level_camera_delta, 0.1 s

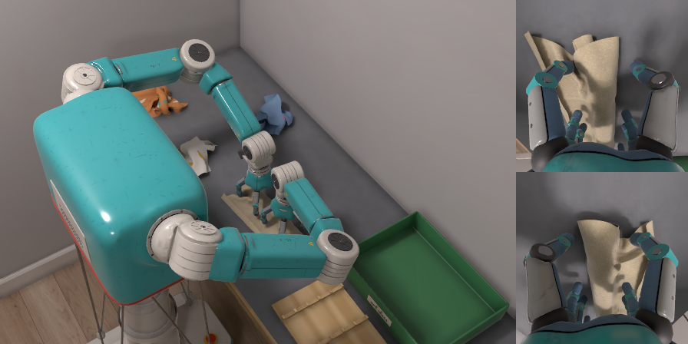R 104 1458 1063, 2 100 4, -98 1 20, 100, tips 0 -56 123, 57 0 123, 0 57 123, -56 0 123. L 34 1457 1159, 4 100 2, 20 -2 98, 99, tips 0 56 123, 57 0 123, 0 -56 123, -56 0 123. Base. Camera 1484, 1 76 65, 100 -2 0

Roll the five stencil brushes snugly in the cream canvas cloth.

R500509500502500498499t500500500i500500500m500500500r500500500 L500510500501500498501t500500500i500500500m500500500r500500500 B500500500
